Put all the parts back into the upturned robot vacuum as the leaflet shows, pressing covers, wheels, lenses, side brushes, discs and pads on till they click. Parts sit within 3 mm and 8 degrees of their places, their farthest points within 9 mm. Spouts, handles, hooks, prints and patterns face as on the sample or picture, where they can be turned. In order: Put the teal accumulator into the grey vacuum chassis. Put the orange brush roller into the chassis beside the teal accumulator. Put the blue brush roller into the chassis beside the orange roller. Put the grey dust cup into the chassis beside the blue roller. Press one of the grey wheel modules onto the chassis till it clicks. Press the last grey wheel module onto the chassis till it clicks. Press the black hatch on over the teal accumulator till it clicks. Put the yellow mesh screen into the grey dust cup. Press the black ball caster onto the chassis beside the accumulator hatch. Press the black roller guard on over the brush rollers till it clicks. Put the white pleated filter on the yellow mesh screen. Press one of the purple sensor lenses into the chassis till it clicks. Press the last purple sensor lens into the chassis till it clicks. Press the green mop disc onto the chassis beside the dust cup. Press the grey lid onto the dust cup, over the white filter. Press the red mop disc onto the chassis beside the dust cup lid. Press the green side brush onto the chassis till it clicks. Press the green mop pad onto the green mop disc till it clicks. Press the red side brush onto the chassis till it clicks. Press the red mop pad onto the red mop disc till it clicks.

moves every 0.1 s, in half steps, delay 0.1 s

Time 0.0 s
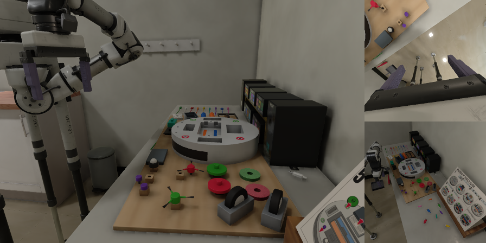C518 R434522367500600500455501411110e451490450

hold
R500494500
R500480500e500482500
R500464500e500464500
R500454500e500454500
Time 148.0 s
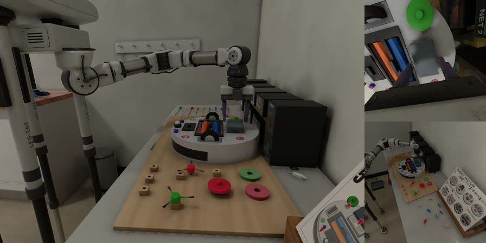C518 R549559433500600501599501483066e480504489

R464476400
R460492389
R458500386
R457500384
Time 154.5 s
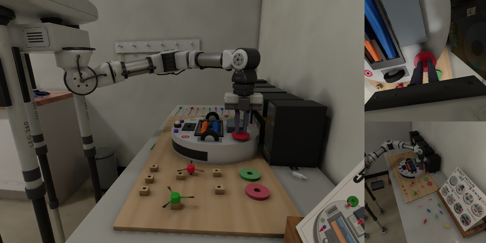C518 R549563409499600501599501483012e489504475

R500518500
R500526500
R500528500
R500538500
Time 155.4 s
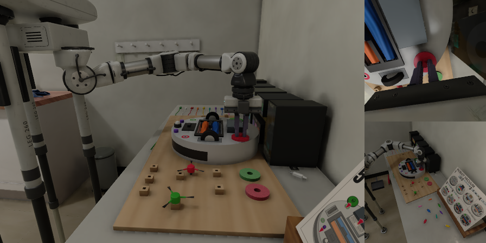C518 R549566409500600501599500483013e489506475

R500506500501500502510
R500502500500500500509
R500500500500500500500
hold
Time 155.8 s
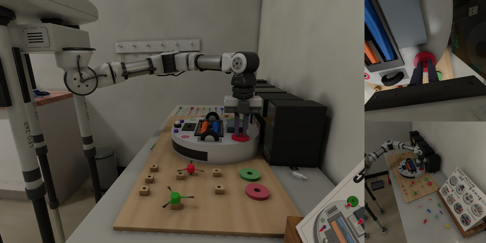C518 R549566409500600501599500483013e489506475

hold
hold
R500498500
R499478498
R492460491
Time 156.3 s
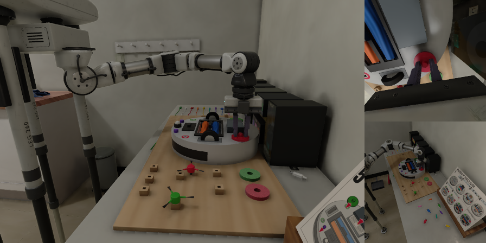C518 R549566409500600501599500483022e489505475

R468466461500506500500
R440484431500512500515
R422498412500518500500
R419500406500520500500
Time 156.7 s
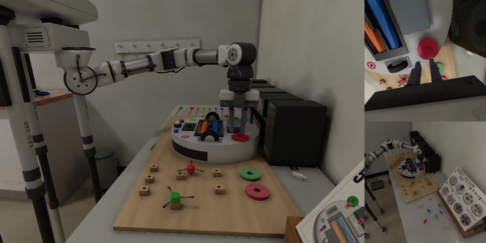C518 R542560401500600501598500479022e489502473

R418500405500522500500
R418500405500524500500
R416500406498524501500
R418500405498524501500
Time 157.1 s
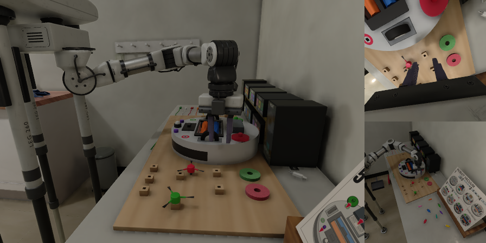C518 R525560382501600501593500464037e493500464

R419500406500524500500
R419502406501522502500
R419504406499518503500
R422512412498514501500
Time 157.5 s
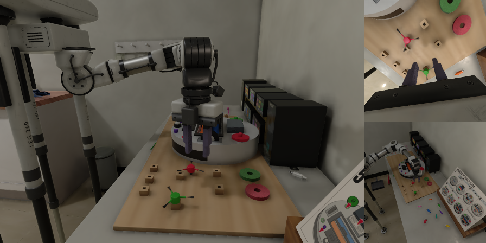C518 R508560362500600501586500448037e496500450

R443542436
R469568463
R489566486
R496544498500502500500
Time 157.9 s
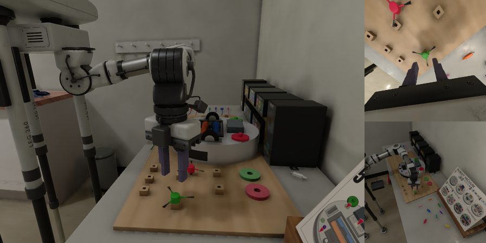C518 R496567347500600501582500443037e498503436

R498520501
R500508500500500500500
hold
hold
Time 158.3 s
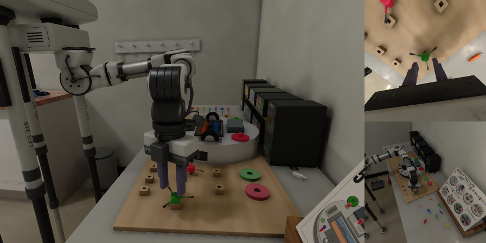C518 R496573347500600501582500443037e498506436

hold
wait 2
R500514500
R502528499500502500500
R499532498
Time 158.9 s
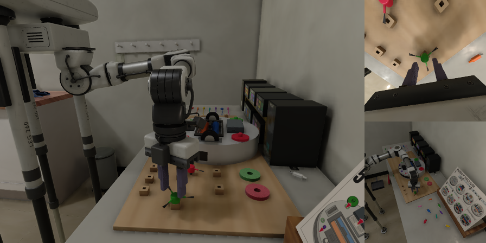C518 R496575347500600501582500443037e498507436

R499526498
R500516500
hold
hold
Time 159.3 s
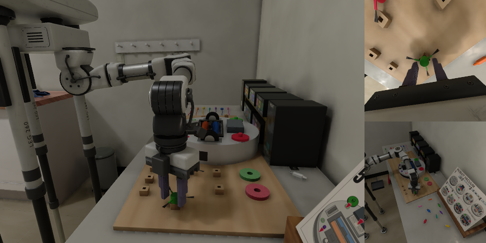C518 R496580347500600501582500442037e498509435

R500500500500500500463
hold
hold
hold
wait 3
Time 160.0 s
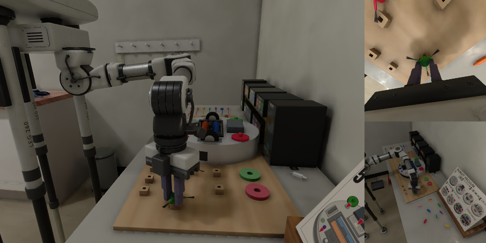C518 R496580347500600501582500442020e498509435

hold
R500484500
R499464503e499490505
R501440509
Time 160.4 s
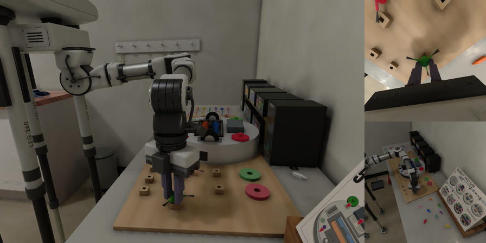C518 R496578347500600501582500442020e498509435

R502424520
R506414550
R510418580500502500500
R514442606
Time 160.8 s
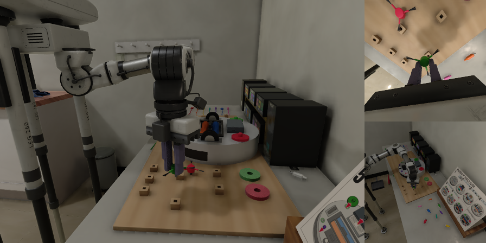C518 R497562354500600500581500442020e497502441

R517468623501502502500
R518488629501502502500
R517498630501504502500
R517502630
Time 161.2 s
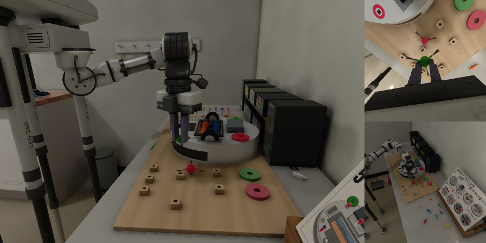C518 R500555379500600500580500440020e492498465

R518502631
R518500631502502499500
R518500629502504499500
R518502629
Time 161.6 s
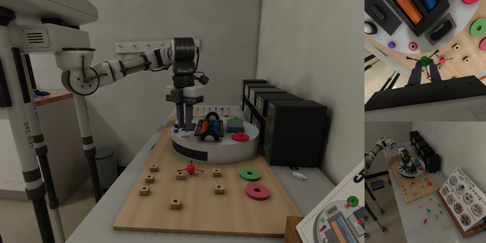C518 R503555407500600500579500439020e479500490

R517502630501502502500
R517500630500502500500
R518500629500502500500
R518500629502502499500
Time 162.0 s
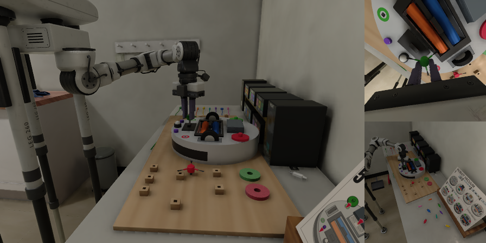C518 R506556434500600500578500437020e462504508

R518502629503502501500
R515510619
R513520604500502500500
R508528565
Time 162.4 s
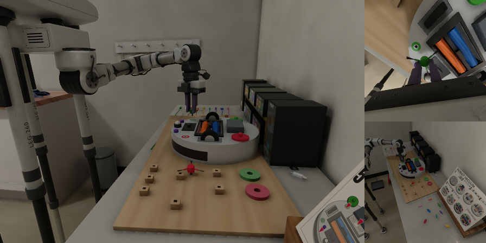C518 R509557460500600500577500436020e445507518

R504530526
R502520503
R502508499
hold
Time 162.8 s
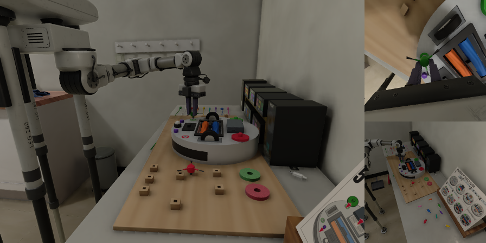C518 R510562466500600500577500436020e440511521

R500500500
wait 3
R500502500
R500506500
R499510498
R499512498
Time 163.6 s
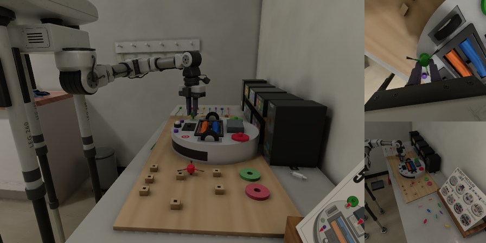C518 R510562466500600500577500436020e440511521

R500508500
hold
hold
R500498500
R500496500
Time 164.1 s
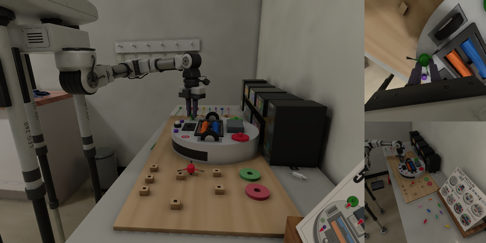C518 R510564466500600500577500436020e440512521

R501496502
hold
R501504502e502506499
R500506500e500508500
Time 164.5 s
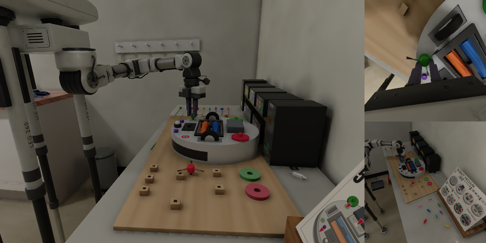C518 R510563466500600500577500436020e440511521

R500506500e502506499
R500504500e502502499
Re502502499
hold
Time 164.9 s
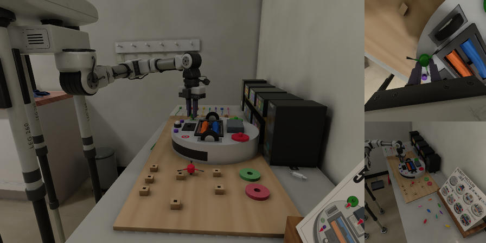C518 R510564466500600500577500436020e440512521

hold
R500500500
R500496500
R499496498
R498498497
R498504497
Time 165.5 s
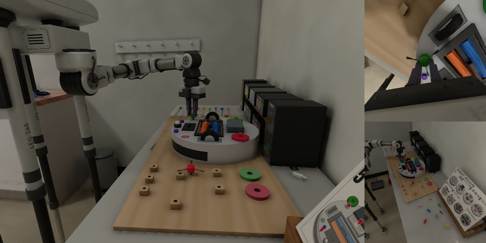C518 R510563466500600500577500436020e440512521

R500506500
R500506500
hold
hold
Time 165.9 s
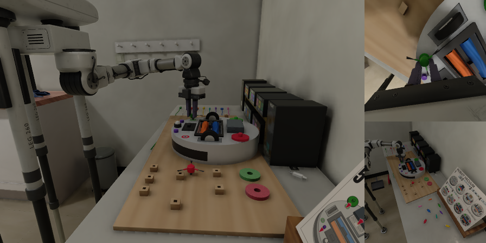C518 R510564466500600500577500436020e440512521

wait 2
R500508500
R500518500
R500524500
R499524498
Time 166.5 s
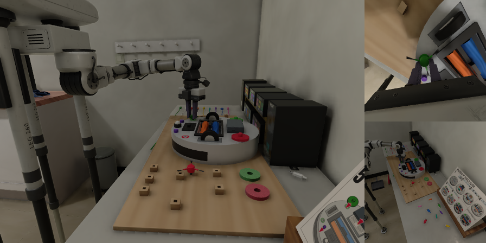C518 R510566466500600500577500436020e440513521

R499530498
R500538500
R499538498
R499538498
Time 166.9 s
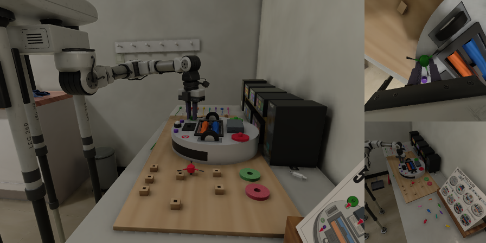C518 R510566466501600501577500436020e440514521

hold
hold
R499518498
R499504498498500504510
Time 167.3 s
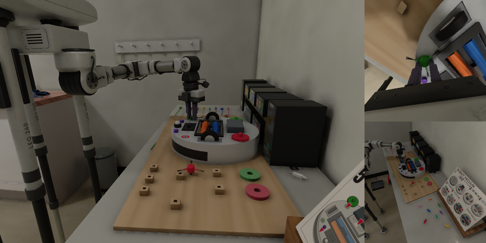C518 R510567466502600501577500436020e440514521

R499502498498500504509
hold
hold
R500494500
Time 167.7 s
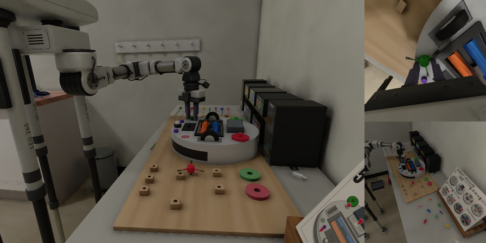C518 R510567465500600500577500436030e440514521

R502474499
R506452490
R518438459
R532438428500500500540
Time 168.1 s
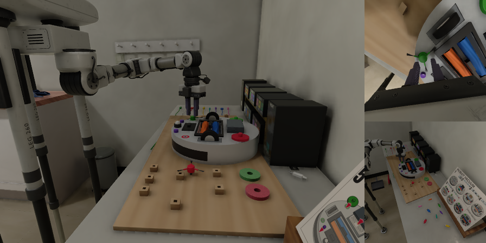C518 R511560464500600500577500436029e441511520

R543460400500500500540
R551484386500500500540
R554498379500500500540
R553500378500500500540
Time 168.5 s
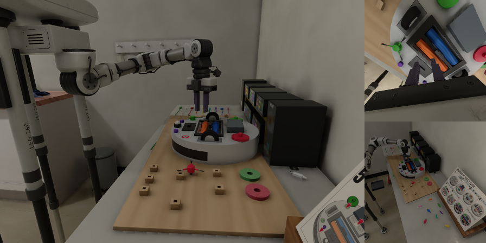C518 R520553443499600501577501436033e458505510

R553500378500500500534
R553502378
R554500379
R552502381
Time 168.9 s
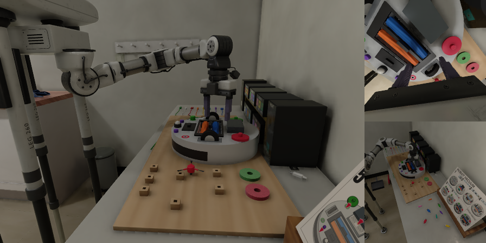C518 R532553417499600501577501436074e478503492

R552506381
R553514382
R550538391
R543566404
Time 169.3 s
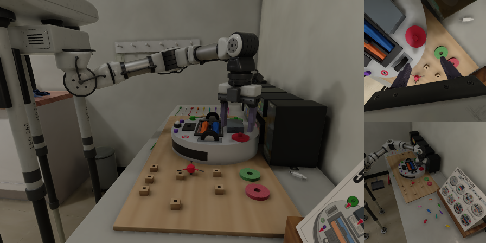C518 R543555392499600501577502436074e491503468

R532590432
R520598463
R509580488
R503552498
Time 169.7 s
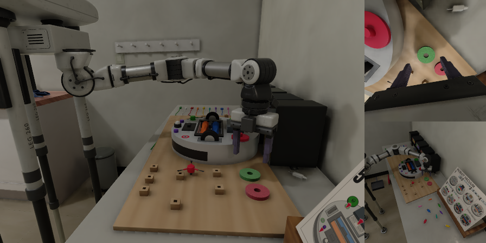C518 R549573380499600501577502436074e497511452

R503524501
hold
hold
hold
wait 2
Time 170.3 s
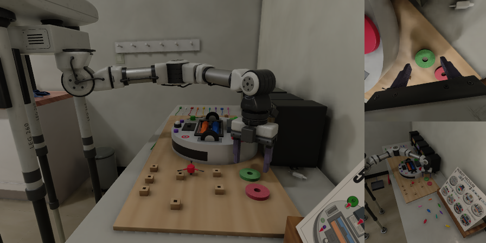C518 R549577380499600501577501436074e497515452

hold
R500514500
R500526500
R500530500
R500524500
R500520500
